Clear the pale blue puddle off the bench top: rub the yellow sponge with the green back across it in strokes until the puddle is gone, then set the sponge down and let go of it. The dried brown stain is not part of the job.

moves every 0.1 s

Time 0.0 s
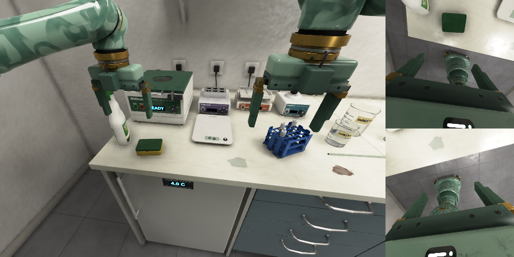C536 R545543315500600500599500486110e601500270 L456552343501600500599499486110e401516299

R500499499
R503500496 L501503502501499500500
R507500491 L502509505504498500500
R513499483 L503521511508497500500
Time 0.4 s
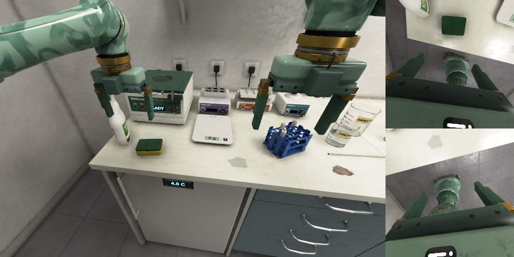C536 R547544313500600500599500486110e603500269 L456554344501600503599500488110e401517299

R519499474 L505534518512495499500
R523500469 L505541521514494499500
R524500468 L505542519513494499500
R520499472 L504540516512494499500
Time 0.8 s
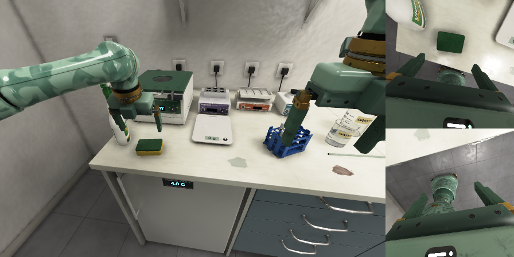C536 R556544300500600500599500486110e614502259 L458571353500598521600500496110e399529301

R514499480 L503539513511495500500
R507499489 L502533509508497500500
R503500496 L501523506505498500500
L500513503503498499500
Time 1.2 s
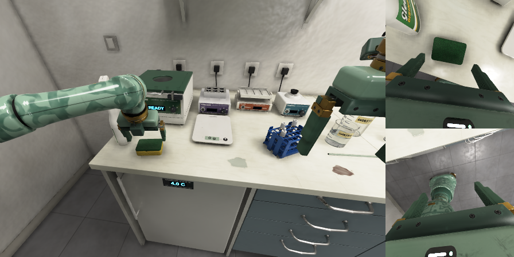C536 R560544295500600500599500486110e618503254 L459586358499594533600500502110e399537302

hold
L500500499501500500500
hold
hold
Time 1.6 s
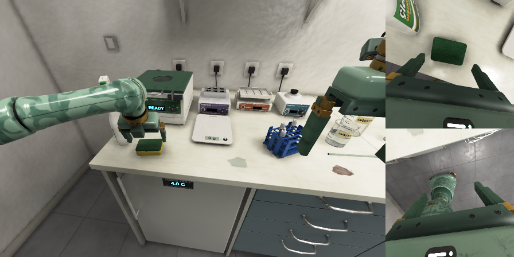C536 R560544295500600499599500486110e618503254 L459587358499594534600500503110e398538301

L498504503
L495511507500499500500
L495518508
L497524508
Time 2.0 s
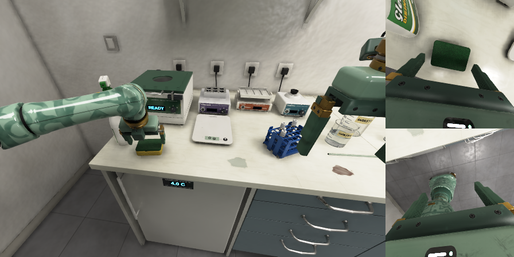C536 R560544295500600499599500486110e618503254 L458593361499594534600500504110e398541302

L499525506
R500499499 L500522505
L500514503
hold
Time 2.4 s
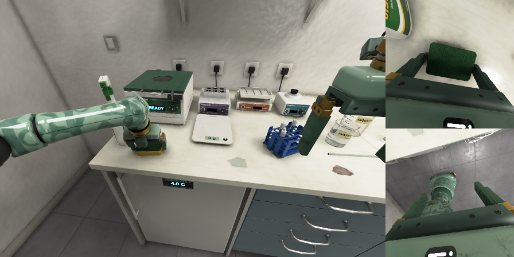C536 R560543295500600499599500486110e618503254 L458601363499594534600500504110e400546302

hold
L500499500500500500464
hold
hold
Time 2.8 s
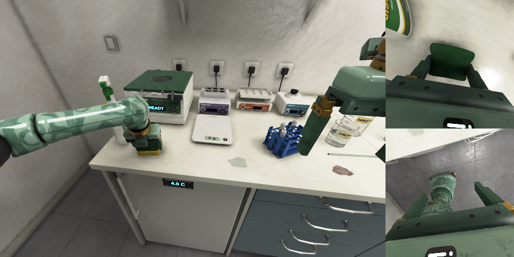C536 R560543295500600499599500486110e618503254 L458601363499594534600500504076e400546302

hold
hold
L501494499
L504485498
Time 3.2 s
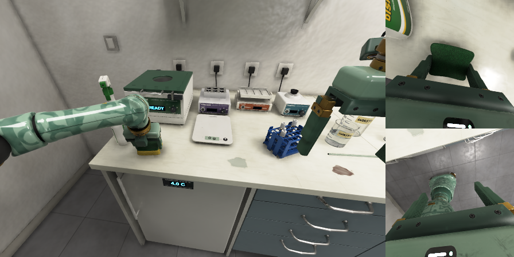C536 R560543295500600499599500486110e618503254 L458599363498594534600500504075e400546302

L507478498
L507477498
L505483499
hold
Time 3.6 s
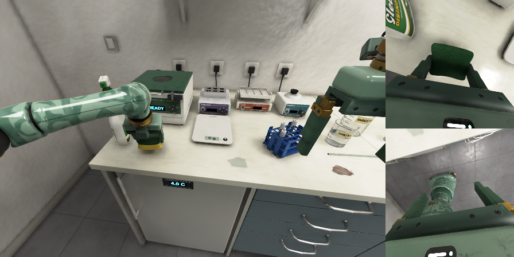C536 R560543295500600499599500486110e618503254 L461591363499594534600500504075e401541303

L500498500
hold
hold
hold
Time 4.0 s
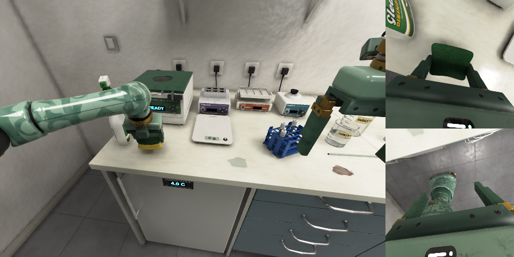C536 R560543295500600499599500486110e618503254 L461591363499594534600500504075e401541303

L508500498500501500500
L518500496500503500500
L534499493500507500500
L548499490500509500500
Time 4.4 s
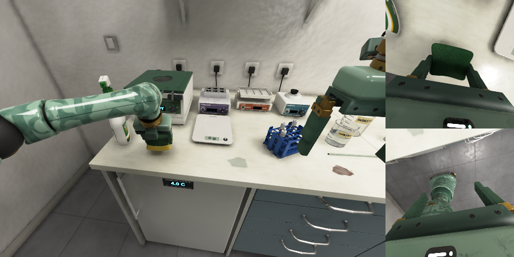C536 R560543295500600499599500486110e618503254 L472591361501594534600500496075e406541306

L556499488500510500500
L559500488500511500500
L560500488500512500500
L558500488500512499500
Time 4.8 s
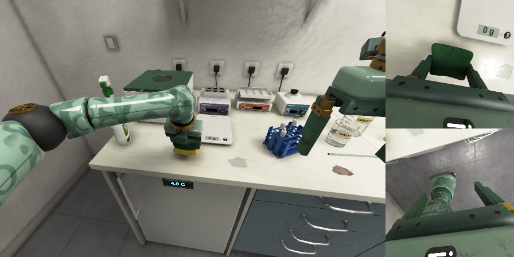C536 R560543295500600499599500486110e618503254 L498591355506594533598501479075e424541312

L553504489501511499500
L545509490501510499500
L532515493500507499500
L520520496500503500500
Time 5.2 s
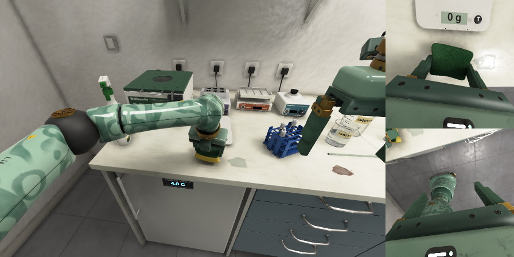C536 R560543295500600499599500486110e618503254 L516597352511594532595500467075e439544313

L511520497500502500500
L506516498
L502509499
hold
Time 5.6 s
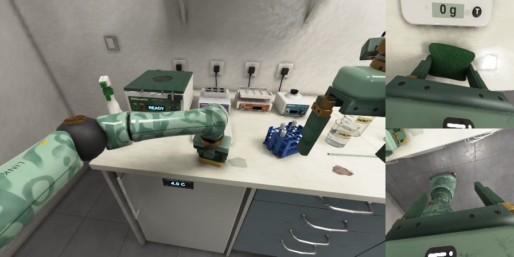C536 R560543295500600499599500486110e618503254 L518602351511594532594500466075e443548313

hold
hold
L508501499
L518501497
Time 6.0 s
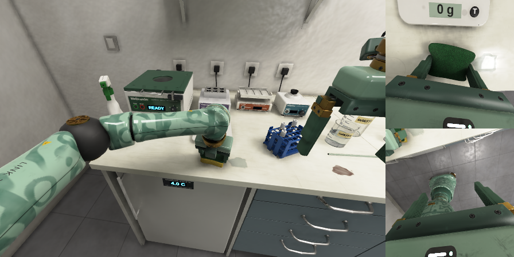C536 R560543295500600499599500486110e618503254 L520602351511594532594500466075e444549313

L530501495
L538501494
L542500494
L542500494
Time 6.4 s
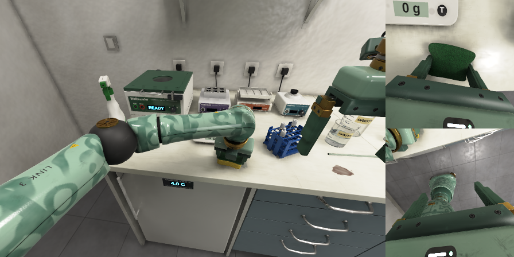C536 R560543295500600499599500486110e618503254 L535602349511594532594501466075e459548310

L538501493
L531501492
L512501491
L491501493
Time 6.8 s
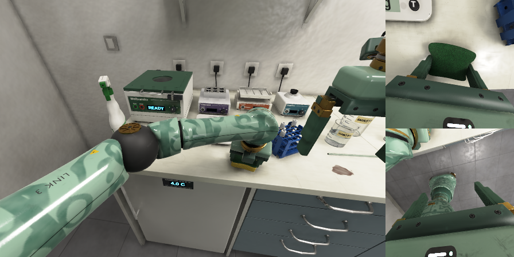C536 R560544295500600499599500486110e617503254 L546602346511594532594501466075e471549306

L473501499
L461500503
L457501505500500500500
L456501506
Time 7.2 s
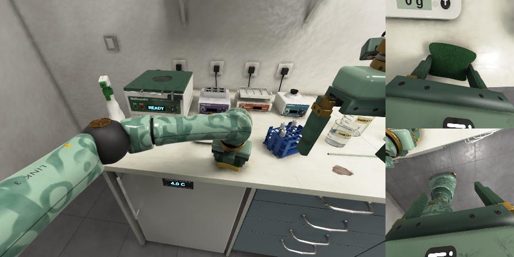C536 R560543295500600499599500486110e618503254 L530602347512594532594500466075e455549311

L456501506
L458501506
L466501504
L475501503
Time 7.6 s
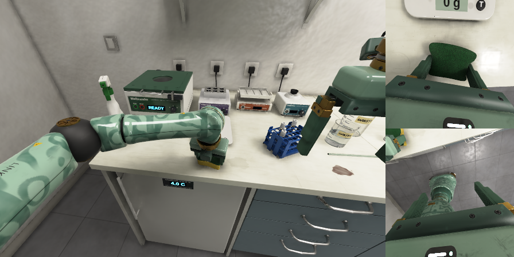C536 R560543295500600499599500486110e618503254 L515602349512594532594500466075e439549313

L486500502
hold
hold
L498501500
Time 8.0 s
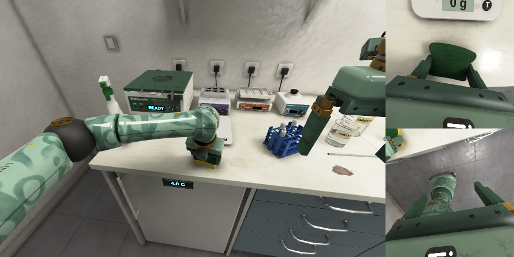C536 R560543295500600499599500486110e618503254 L513602349512594532594500466075e436549313

L497499500
L495492501500499500500
L491484502500498500500
L480477505500495500500
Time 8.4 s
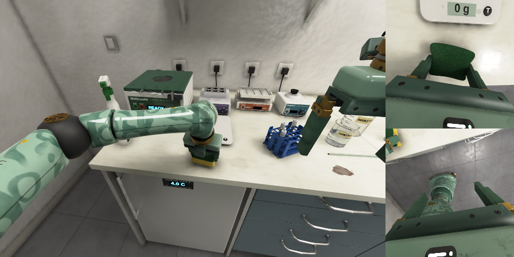C536 R560543295500600499599500486110e618503254 L510597350511594532595500468075e434547313

L467474508500492500500
L453482512500490501500
L443492514500489501500
L440498515500489500500
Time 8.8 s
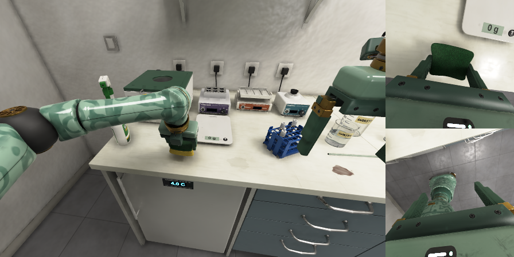C536 R560543295500600499599500486110e618503254 L488591355506594534599500483075e420542311

L440500515500488500500
L443502514500488500500
L448506512500489500500
L460512509500492501500
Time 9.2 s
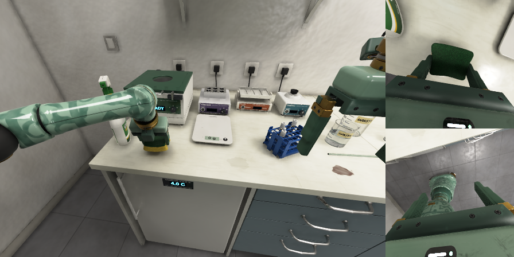C536 R560543295500600499599500486110e618503254 L464593362500594535600500500075e404543304

L474518506499495501500
L485519504500497500500
L492516502500498500500
L497509500
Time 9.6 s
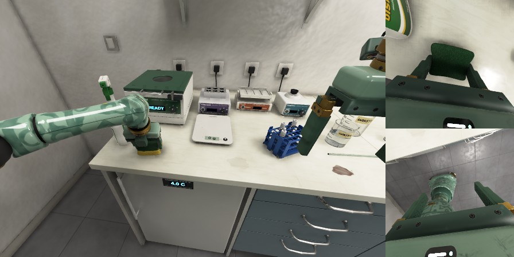C536 R560543295500600499599500486110e618503254 L458601363499594534600500504075e400547302

L499503499
hold
hold
L500500500500500500535
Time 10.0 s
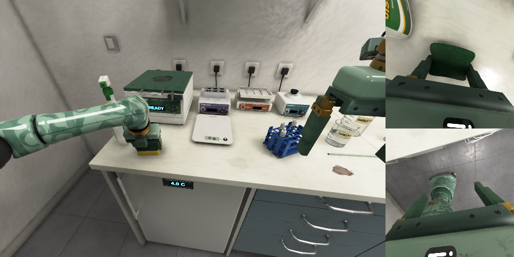C536 R560543295500600499599500486110e618503254 L458601363499594534600500504076e400547302

hold
hold
hold
L500494499
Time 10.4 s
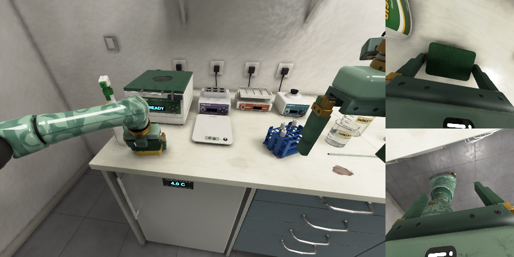C536 R560543295500600499599500486110e618503254 L458601363499594534600500504110e400547302

L500486499
L500475499
L500463497
L498456491
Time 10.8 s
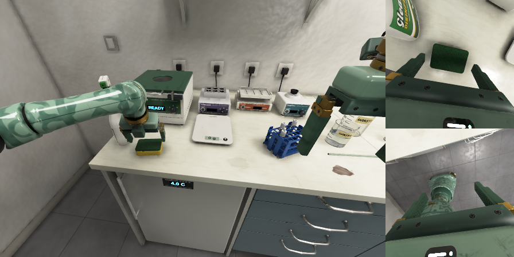C536 R560543295500600499599500486110e618503254 L458588362499594534600500504110e399542302

L497456481
L497464477
L497476481
L498487488
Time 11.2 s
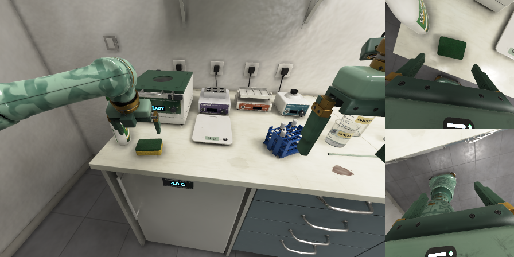C536 R560543295500600499599500486110e618503254 L457575355499594534600500504110e395533299

L499495495
hold
hold
hold
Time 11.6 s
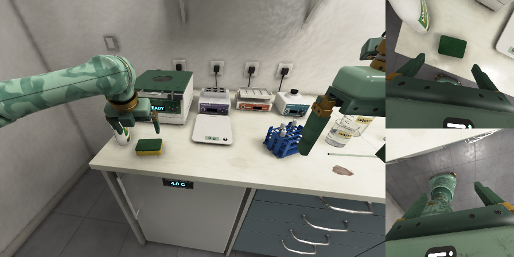C536 R560543295500600499599500486110e618503254 L456574353499594534600500504110e395532299

hold
hold
hold
hold
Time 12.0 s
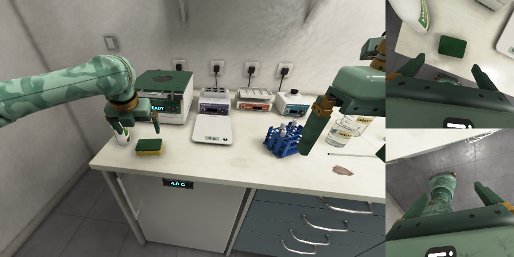C536 R560543295500600499599500486110e618503254 L456574353499594534600500504110e395532299

hold
hold
hold
hold
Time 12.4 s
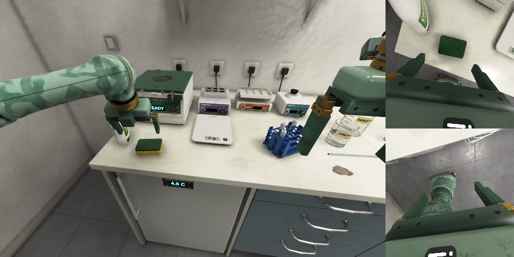C536 R560543295500600499599500486110e618503254 L456574353499594534600500504110e395532299

hold
hold
hold
hold
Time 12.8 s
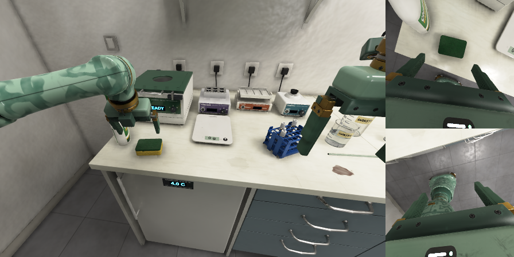C536 R560543295500600499599500486110e618503254 L456574353499594534600500504110e395532299

done
